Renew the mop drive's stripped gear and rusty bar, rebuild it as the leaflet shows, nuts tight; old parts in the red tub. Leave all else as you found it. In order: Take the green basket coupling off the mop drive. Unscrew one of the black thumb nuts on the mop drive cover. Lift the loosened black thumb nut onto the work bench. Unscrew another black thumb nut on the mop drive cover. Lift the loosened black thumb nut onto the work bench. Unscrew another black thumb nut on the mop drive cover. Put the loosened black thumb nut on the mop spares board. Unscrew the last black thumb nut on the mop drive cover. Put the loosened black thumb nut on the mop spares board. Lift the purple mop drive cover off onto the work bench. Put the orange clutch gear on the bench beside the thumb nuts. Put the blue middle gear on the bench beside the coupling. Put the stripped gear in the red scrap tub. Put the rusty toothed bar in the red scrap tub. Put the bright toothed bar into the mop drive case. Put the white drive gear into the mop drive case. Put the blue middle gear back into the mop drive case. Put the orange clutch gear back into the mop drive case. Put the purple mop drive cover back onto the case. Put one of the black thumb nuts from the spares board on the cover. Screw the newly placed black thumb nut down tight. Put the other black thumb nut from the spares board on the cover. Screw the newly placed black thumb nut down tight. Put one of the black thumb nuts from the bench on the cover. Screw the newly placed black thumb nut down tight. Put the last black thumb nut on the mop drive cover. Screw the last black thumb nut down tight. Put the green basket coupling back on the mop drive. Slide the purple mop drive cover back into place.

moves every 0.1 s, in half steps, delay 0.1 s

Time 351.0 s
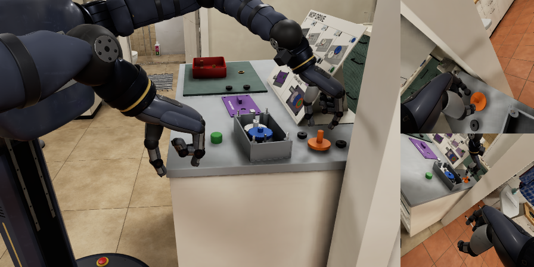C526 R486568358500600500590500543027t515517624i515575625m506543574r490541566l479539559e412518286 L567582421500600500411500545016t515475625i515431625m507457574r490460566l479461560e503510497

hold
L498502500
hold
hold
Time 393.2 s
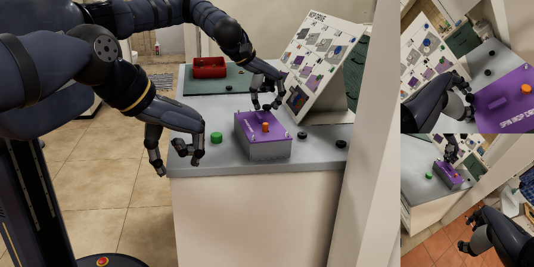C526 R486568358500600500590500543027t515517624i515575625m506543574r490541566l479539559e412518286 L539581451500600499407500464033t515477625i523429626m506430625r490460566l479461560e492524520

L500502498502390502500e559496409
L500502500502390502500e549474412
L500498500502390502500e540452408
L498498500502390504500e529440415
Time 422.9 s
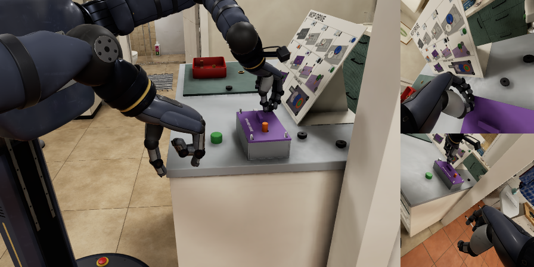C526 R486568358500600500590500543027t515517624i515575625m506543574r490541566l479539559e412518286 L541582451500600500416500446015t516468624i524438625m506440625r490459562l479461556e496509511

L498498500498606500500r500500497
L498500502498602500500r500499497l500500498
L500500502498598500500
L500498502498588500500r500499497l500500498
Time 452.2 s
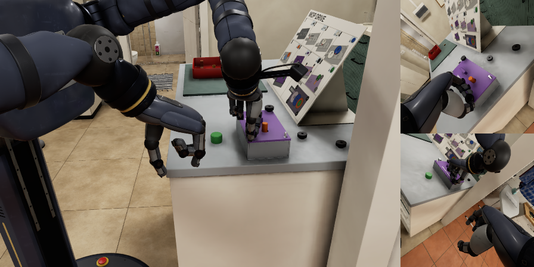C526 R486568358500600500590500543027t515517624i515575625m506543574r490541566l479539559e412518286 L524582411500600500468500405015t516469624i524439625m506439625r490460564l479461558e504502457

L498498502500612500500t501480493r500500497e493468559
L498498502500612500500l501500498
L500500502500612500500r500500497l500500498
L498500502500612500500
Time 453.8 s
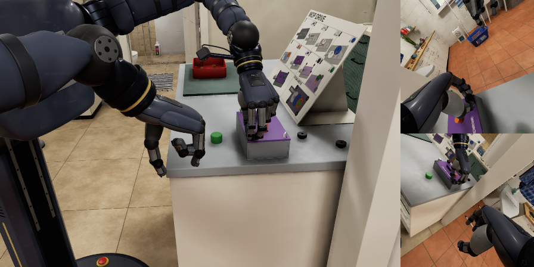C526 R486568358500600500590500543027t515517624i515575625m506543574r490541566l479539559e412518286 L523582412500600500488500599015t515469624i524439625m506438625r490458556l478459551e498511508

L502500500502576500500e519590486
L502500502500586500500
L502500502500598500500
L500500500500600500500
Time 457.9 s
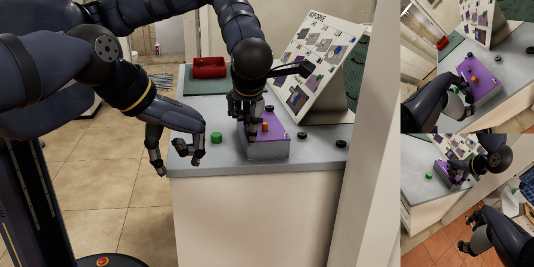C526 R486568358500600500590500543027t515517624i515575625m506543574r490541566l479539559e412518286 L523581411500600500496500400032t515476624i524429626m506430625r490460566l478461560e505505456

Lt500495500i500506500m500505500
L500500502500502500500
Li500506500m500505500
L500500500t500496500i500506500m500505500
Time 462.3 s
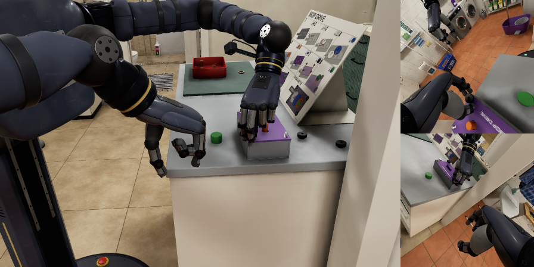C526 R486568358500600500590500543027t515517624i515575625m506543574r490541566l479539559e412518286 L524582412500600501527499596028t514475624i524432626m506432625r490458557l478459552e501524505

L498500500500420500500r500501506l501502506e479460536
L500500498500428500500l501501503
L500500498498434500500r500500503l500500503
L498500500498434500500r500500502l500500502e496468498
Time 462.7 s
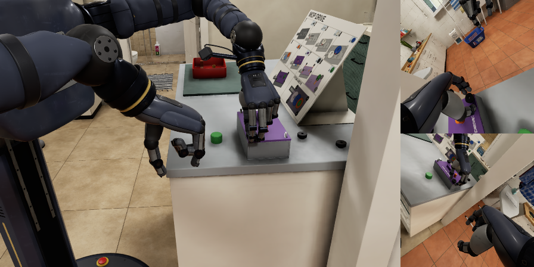C526 R486568358500600500590500543027t515517624i515575625m506543574r490541566l479539559e412518286 L524582411500600500471500596032t515477624i523430626m506430625r490459563l478460557e498517510

L498498500500432500500r500500502
L500498498500430500500r500500502
L502500498500428500500r500500502l501500501
L502500498500418500500
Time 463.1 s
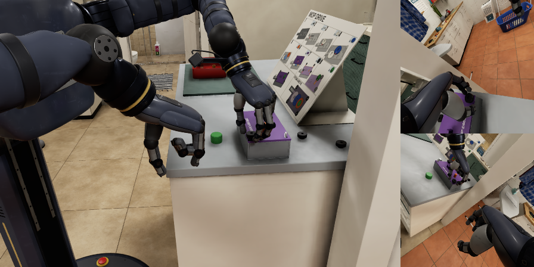C526 R486568358500600500590500543027t515517624i515575625m506543574r490541566l479539559e412518286 L523582411500600500432500573032t515477624i523430626m506430625r490459565l478461559e498513508

L500500498500406500500r500501501e529492435
L500498498500398500500
L500498498502394500500
L500502498502390500500e527502393
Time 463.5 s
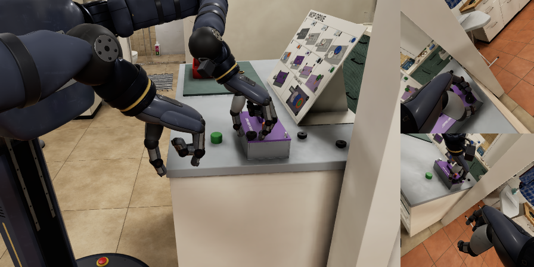C526 R486568358500600500590500543027t515517624i515575625m506543574r490541566l479539559e412518286 L524581411500600499400500500032t515477624i523430626m506430625r490460566l479461559e505513490

L502502498502388500500
L500500498502390502500e509490397
L498502498502390504500e495456398
L500500500502390502500e486444405
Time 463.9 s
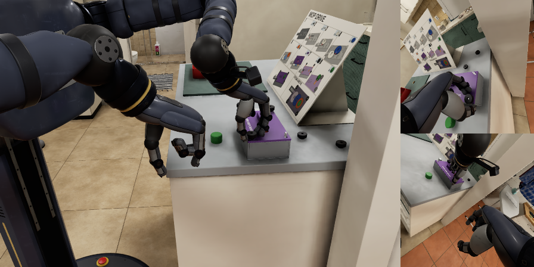C526 R486568358500600500590500543027t515517624i515575625m506543574r490541566l479539559e412518286 L524582411500600499433499425032t515477624i523430626m506430625r490460566l479461559e507510468

L500498500502390502500e483456419
L500496498500410502500e490482447
L500498498500446500500e494492470
L500500502500476500500
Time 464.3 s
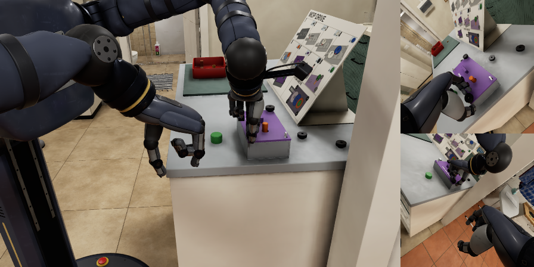C526 R486568358500600500590500543027t515517624i515575625m506543574r490541566l479539559e412518286 L524582411500600500492500400032t515477624i523430626m506430625r490460566l479461559e505504456

L500500500500492500500
L500500500500498502500
L500500500
hold
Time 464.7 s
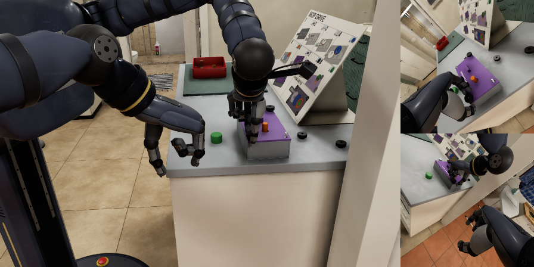C526 R486568358500600500590500543027t515517624i515575625m506543574r490541566l479539559e412518286 L524582411500600500496500400032t515477624i523430626m506430625r490460566l479461559e505504455

hold
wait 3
Lt500495500i500506500m500505500
L500500502
L500500502500502500500i500506500m500505500
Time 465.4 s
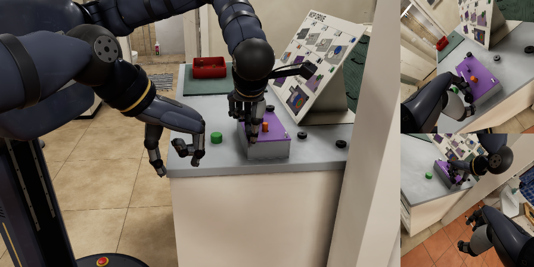C526 R486568358500600500590500543027t515517624i515575625m506543574r490541566l479539559e412518286 L524582411500600500495500400028t515475624i524433626m506432625r490460566l479461559e505504456

Lt500496500i500506500m500505500
L500500500500502500500t500496500i500506500m500505500
Lt500496500i500506500m500501500
L500500498500502500500t500496500i500501499
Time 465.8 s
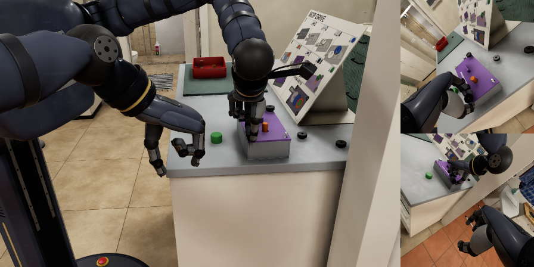C526 R486568358500600500590500543027t515517624i515575625m506543574r490541566l479539559e412518286 L524582411500600500494500400018t515470624i524439626m507436626r490460566l479461559e505504456

L500500498500510500500t500494498i499505498m500505498
L500500498500548500500t501487496i499508497m499509497r500500497l500500498e497482512
L500500500498590500500i498510497
L498500500500610500500t501487496m499508497r500500497l501500497e494466549
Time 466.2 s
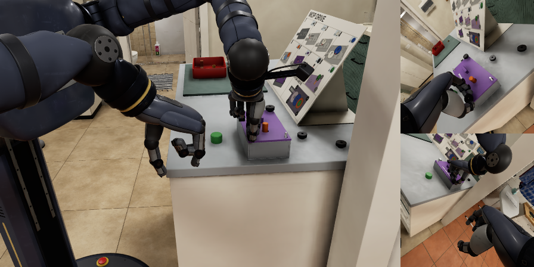C526 R486568358500600500590500543027t515517624i515575625m506543574r490541566l479539559e412518286 L524582411500600500468500405015t516469624i524440626m506437626r490460564l479460558e504501459

L496500502500612498500t501485495i498509497m500508497r500500497
L498500502500612500500t500482494i499510497m500509496l501499498e492472575
L498500502500612500500t500481493r500500497l500500498
L498500502500612500500r500500497l500500498e495512609
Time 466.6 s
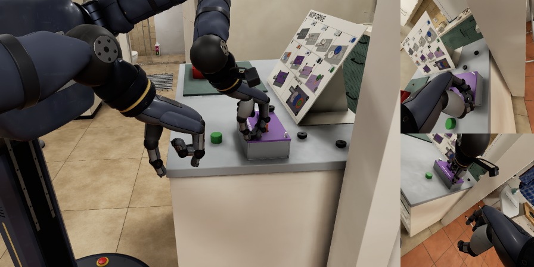C526 R486568358500600500590500543027t515517624i515575625m506543574r490541566l479539559e412518286 L524582411500600500407500462014t516469624i524441625m506439625r490460561l479460555e503495475

L500500504500612500500l500500498
L502500504498610500500t499482494r500499497l500499498
L502500504498606500500e474512595
L502498504498588500500
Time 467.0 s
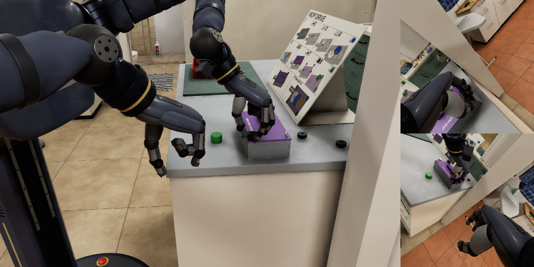C526 R486568358500600500590500543027t515517624i515575625m506543574r490541566l479539559e412518286 L524582411500600501410499544014t516469624i525441626m506438625r490460558l478459553e499499497

L502500504500568500500r500499499l500499498
L502500502500560500500
L504500502498556500500
L504498502498552500500r500499499e499512510
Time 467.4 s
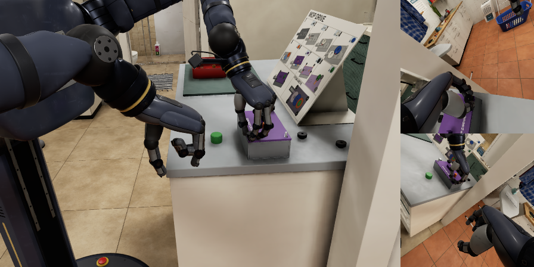C526 R486568358500600500590500543027t515517624i515575625m506543574r490541566l479539559e412518286 L523582411500600501446499584014t516469624i524441626m506438625r490459557l478458551e497499503

L506498499498550500500e506546520
L504500500498550502500e508570527
L502498500500550502500t499487496i498506498m500506498r499499499e510574519
L502498500500558500500t499486496e512578505
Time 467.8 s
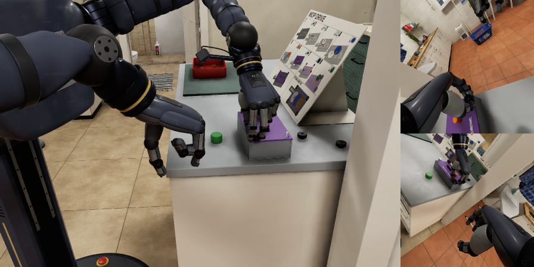C526 R486568358500600500590500543027t515517624i515575625m506543574r490541566l479539559e412518286 L524582411500600500482500598014t516469624i524442625m506438625r490458556l478458551e498511507

L502500500500574498500t499487496e517588489
L502500502500586500500t500484495i498508497m500508497
L502500500500598500500t500482494i498509497m500509496
L500500498500602500500t501481494
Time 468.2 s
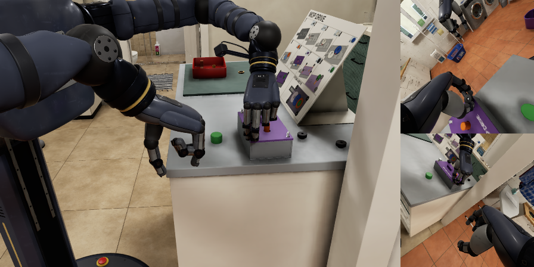C526 R486568358500600500590500543027t515517624i515575625m506543574r490541566l479539559e412518286 L524582412500600500539500592015t515469624i523441626m506438626r490457556l478458550e503525500

L500498498500570500500
hold
Lt500484495i499508497m500508497
L498498500t500487496i499506498m500506498
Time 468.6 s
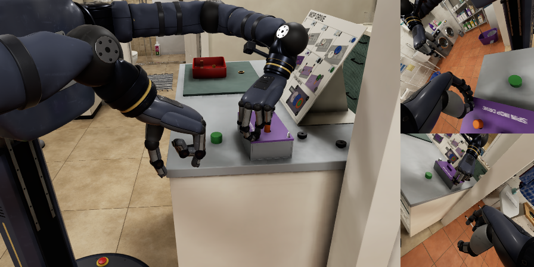C526 R486568358500600500590500543027t515517624i515575625m506543574r490541566l479539559e412518286 L524582411500600499572501569014t515469624i523441626m506438625r490457556l478458550e505527493

hold
hold
hold
L500498498500502500500
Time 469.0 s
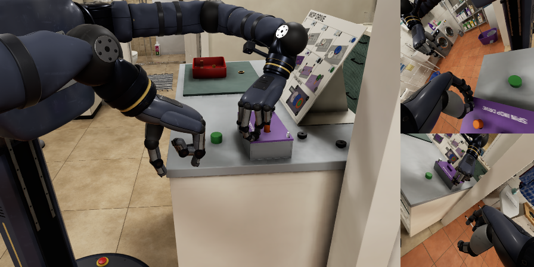C526 R486568358500600500590500543027t515517624i515575625m506543574r490541566l479539559e412518286 L524582411500600500572500569015t515469624i524441626m507438626r490457556l478458550e506527493

hold
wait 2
Lt500493498i499504499m500504499
L498498500500498500500t500499500i500501500m500501500
L498498500500496500500t500501500i500499500m500499500
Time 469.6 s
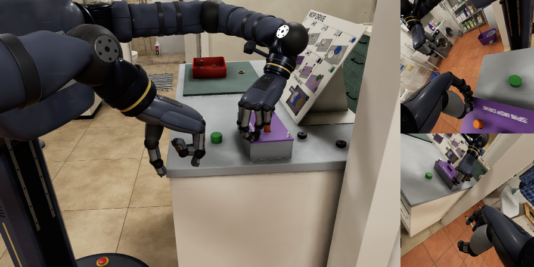C526 R486568358500600500590500543027t515517624i515575625m506543574r490541566l479539559e412518286 L524582411500600500573500569016t515470624i523441626m507438626r490457556l478458550e506527493

L500498500500488500500t500502500i500497500m500497500
L500500502502454500500t500503500i500496500m500496500
L500500502502420500500t500506500i500490500m500493500r500501502l500501501e477486564
L500500502500408498500r500501504l500501503
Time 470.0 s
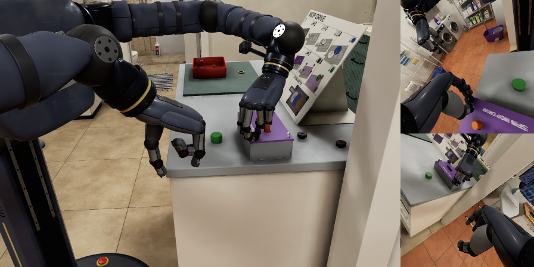C526 R486568358500600500590500543027t515517624i515575625m506543574r490541566l479539559e412518286 L524582411500600501560500580021t515472624i524438626m507435626r490457556l478458550e504527496

L500498500498408498500t500503500m500496499r500502507l501502506e473462556
L498498498498416500500l501500504
L498498498498428500500r500500503l500500502
L500500500498434500500r500500502l500500502e491466509
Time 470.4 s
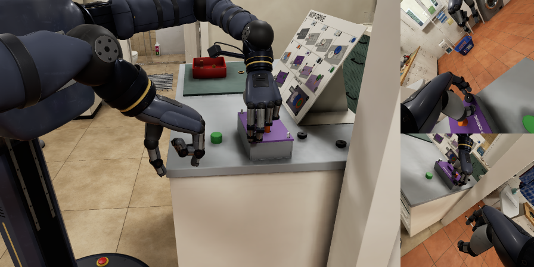C526 R486568358500600500590500543027t515517624i515575625m506543574r490541566l479539559e412518286 L524582411500600500490500600033t514477624i524430626m507429625r490459562l478460556e498519509

L500500500500434500500r500500502e496478502
L498500500500434500500e502512498
L500502498500434500500r500500502l500500502e507542493
L502500498500422500500e515554483
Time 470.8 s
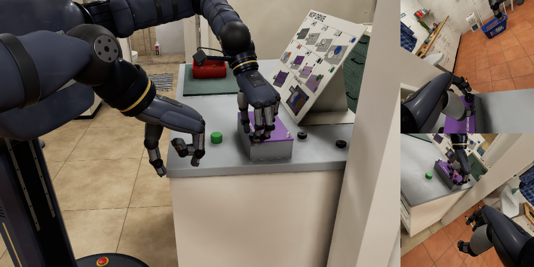C526 R486568358500600500590500543027t515517624i515575625m506543574r490541566l479539559e412518286 L524582411500600500444500583033t514477624i524430626m507429625r490459564l478460557e498520509

L502500500500408500500l501500501
L502500498500402500500
L502498496500404498500l501501501
L502498498502428498500e524502432
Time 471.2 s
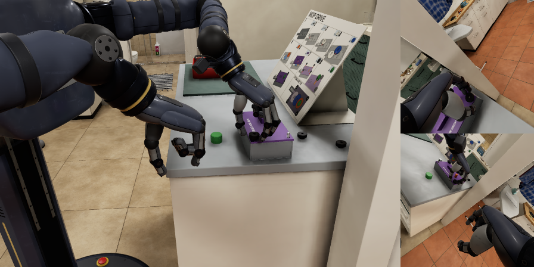C526 R486568358500600500590500543027t515517624i515575625m506543574r490541566l479539559e412518286 L525582411500600499404500529033t514477624i524430626m507429625r490459565l479460559e504526497

L500500500502458500500
L500502502502482502500
hold
hold
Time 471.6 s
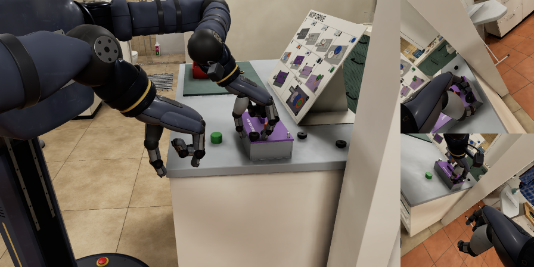C526 R486568358500600500590500543027t515517624i515575625m506543574r490541566l479539559e412518286 L525582411500600500400500501033t514477624i524430626m507429625r490459566l479461560e506526492

L498500498500500500500
hold
L500500500
hold
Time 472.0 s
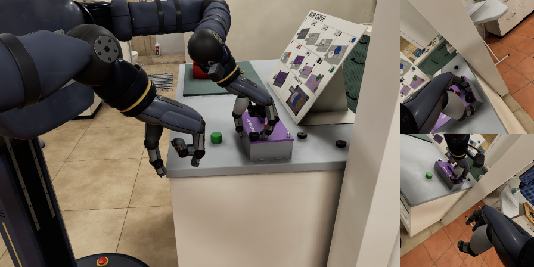C526 R486568358500600500590500543027t515517624i515575625m506543574r490541566l479539559e412518286 L525582411500600500400500501033t514477624i524430626m507429625r490459566l479461560e506526492

hold
hold
L500500502
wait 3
Lt501495500i500507499m500505500
hold
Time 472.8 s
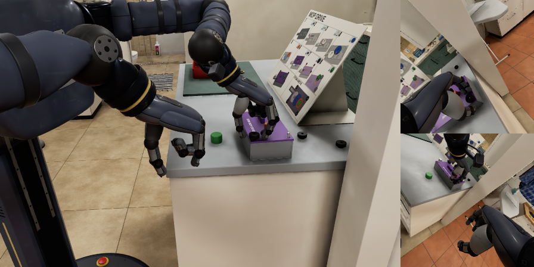C526 R486568358500600500590500543027t515517624i515575625m506543574r490541566l479539559e412518286 L525582411500600500400500501033t514477624i524430626m507429625r490459566l479461560e506526492

Lt500495500i500506500m500505500
L500500500500502500500t500495500i500504500m500505500
Lt500496500i500504500m500505500
L498500500500502500500t500501500m500505500
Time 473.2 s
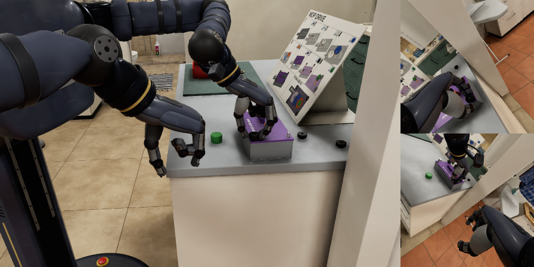C526 R486568358500600500590500543027t515517624i515575625m506543574r490541566l479539559e412518286 L525582411500600500400500502020t515471625i524437626m507436625r490459566l479461560e506526492

Lt500501500i500501500m500502500
L500500500500510500500t501491498i499504499m500503499l500500499
L500502500500548500500t502482495i499507498m499505497r500500497l500500497e485490541
L500500502500588500500t502480494i499508497m499506497l501500497
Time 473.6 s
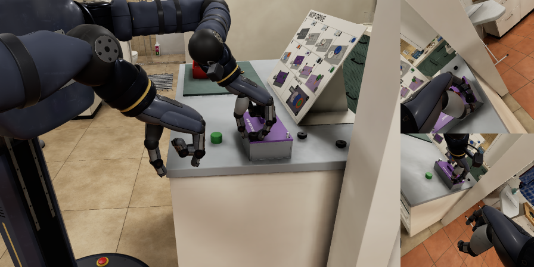C526 R486568358500600500590500543027t515517624i515575625m506543574r490541566l479539559e412518286 L525582411500600500400500505019t515472625i524438626m507438625r490459566l479461560e506526493

L500500504500600500500t501484495r500500497
L500500502500594500500t501483495i498509497m500506497r500500497l501499497e471488559
L500498500498586500500t500483494i498511496m500507497
L502498500498578500500t500482494i498512496m500508497r500500497
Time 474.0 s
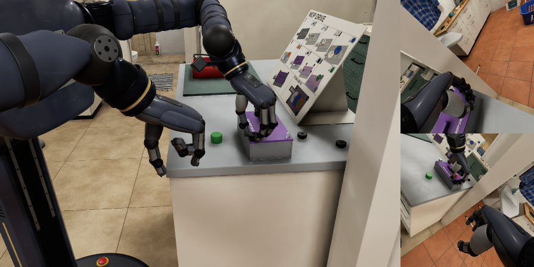C526 R486568358500600500590500543027t515517624i515575625m506543574r490541566l479539559e412518286 L525582411500600501431499573016t516468624i524437625m506439625r490459562l479460555e499523509

L502498502498574500500r500499497l500500498
L502498502498572500500m500507497l500500498
Re500500500 L502498500498572500500e505506490
L500498500500572500500r500499498l500499498
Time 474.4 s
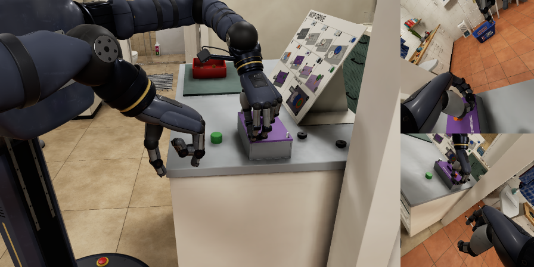C526 R486568358500600500590500543027t515517624i515575625m506543574r490541566l479539559e412518286 L525582411500600500481500598015t516468624i524438625m506439625r490459558l479460553e499524510

L500498500500578500500
L502500500500590500500e526520448
L502500500500600500500r500499499l500499499
L500498498500606500500
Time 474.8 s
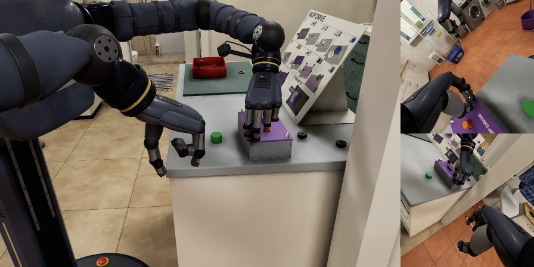C526 R486568358500600500590500543027t515517624i515575625m506543574r490541566l479539559e412518286 L525582411500600500543500590015t516468624i524438625m506439625r490458557l478459551e504528499

L500498498500610500500e532506397
L500498498502612500500
L500498498502612500500e517494390
L500498500502614500500
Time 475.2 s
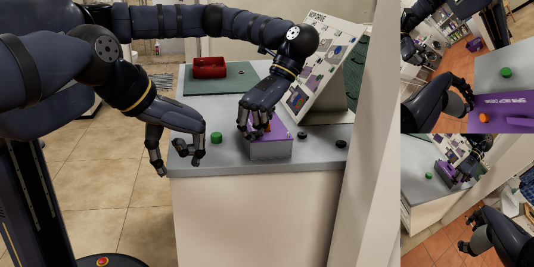C526 R486568358500600500590500543027t515517624i515575625m506543574r490541566l479539559e412518286 L525582411500600499592500539015t516468624i524438625m506439625r490457556l478458551e508529483

Re500500500 L498498498502614498500e502464407
L498498498502612498500e497440418
L500498500502602498500e493444438
L500498500504560498500
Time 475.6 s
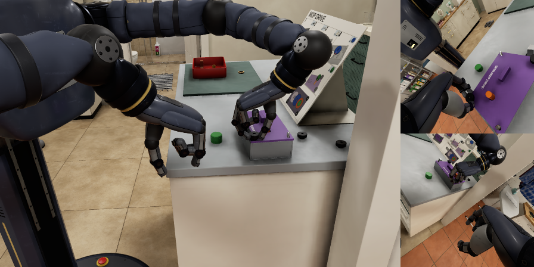C526 R486568358500600500590500543027t515517624i515575625m506543574r490541566l479539559e412518286 L525582410500600498585500448015t516468624i524438625m506439625r490457556l478458551e508520460

L500498502504520498500
Lt499485495i498510497m500505498
Lt498488496i498509497m500504498
hold
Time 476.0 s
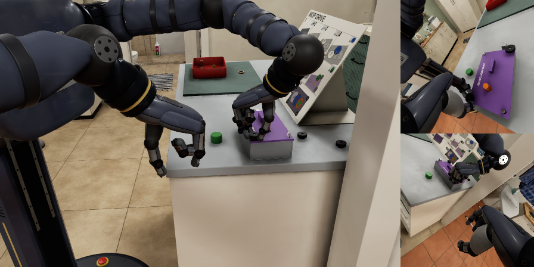C526 R486568358500600500590500543027t515517624i515575625m506543574r490541566l479539559e412518286 L525582411500600500575500434016t515469624i524438625m506439625r490457556l478458551e508519459

Lt500487496
L500496500i499508498
hold
hold
Lt501488497m500504499
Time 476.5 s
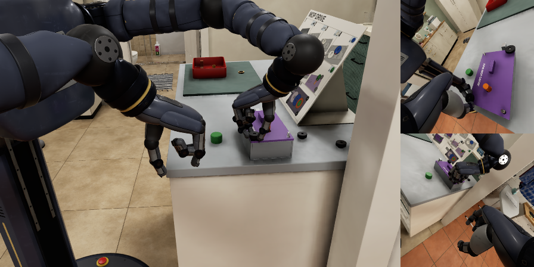C526 R486568358500600500590500543027t515517624i515575625m506543574r490541566l479539559e412518286 L525582411500600500575500434016t514469624i524438625m506438625r490457556l478458551e508519459

Lt500494499i499504499m500502500
Lt500501500i500499500m500500499
L500498500500496500500t500501500i500498500m500499500
L500498500500486500500t500503500i500497500m500497500
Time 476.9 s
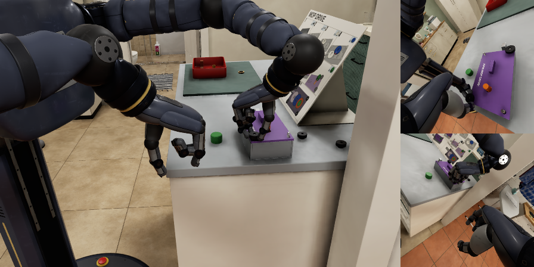C526 R486568358500600500590500543027t515517624i515575625m506543574r490541566l479539559e412518286 L525582411500600500575500434018t514470624i524437626m506438625r490457556l478458551e508519459

L500500502500450500500t500503500i500496500m500496500e502502522
L500500502498412500500t500506500i500494500m500494500r500501502l500501502
L500500504498396500500t501504500r500503504l500501503e504506568
L500502504500392502500r500502506l501503504
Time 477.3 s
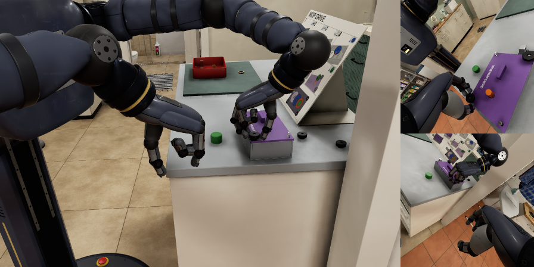C526 R486568358500600500590500543027t515517624i515575625m506543574r490541566l479539559e412518286 L525582410501600500594499466026t514474624i524433626m506433625r490457557l478459551e509520464

L500498502500390500500r500501504l501501505e494500595
L498498500498390500500m500499500
L498498502498392500500r500500502l500500503e481490604
L498500502498392500500r500500502
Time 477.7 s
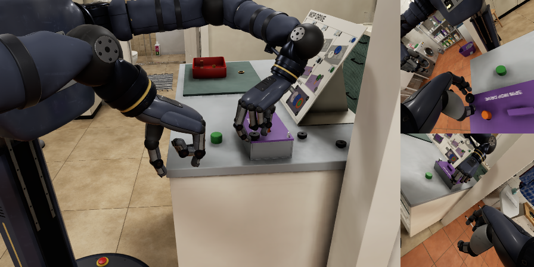C526 R486568358500600500590500543027t515517624i515575625m506543574r490541566l479539559e412518286 L525582411500600501584499555032t515476624i524430626m506430625r490460562l479460557e506520488

L498500502498392500500r500500502l500500502e469474589
L498500502498396500500r500500502
L498498500498410498500r500500502e472456549
L498498498498422498500
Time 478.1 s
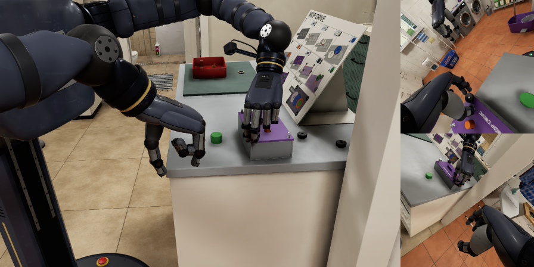C526 R486568358500600500590500543027t515517624i515575625m506543574r490541566l479539559e412518286 L525582411500600501520499598032t515476624i524430626m506430625r490460565l478461559e500512504

L498500498498430500500e480428504
L498500498498440500500
L498498500500448500500
L498500500500452500500e490446473
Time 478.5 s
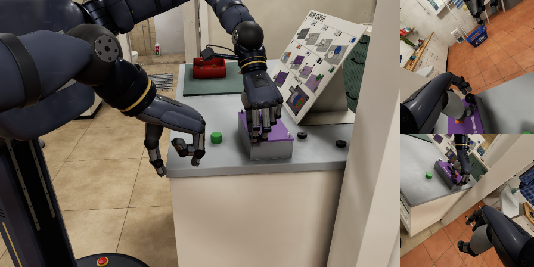C526 R486568358500600500590500543027t515517624i515575625m506543574r490541566l479539559e412518286 L525582411500600500470500596032t515476624i524430626m506430625r490460566l478460559e496496501

L498500500500454500500e497482490
L498500500500452500500e506520505
L500500500500438500500e515552513
L502500500500422500500e524566498
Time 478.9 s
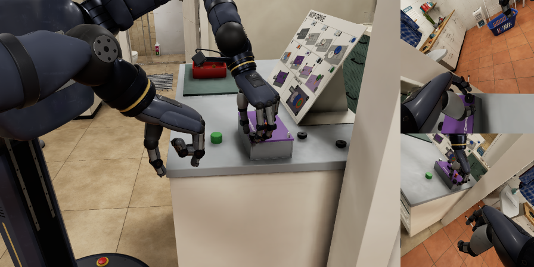C526 R486568358500600500590500543027t515517624i515575625m506543574r490541566l479539559e412518286 L524582411500600500438500578032t515476624i524430626m506430625r490460566l478460559e498499501

L504498500500408500500
L502498498500398500500
L500500496500412498500
L498500496502444498500
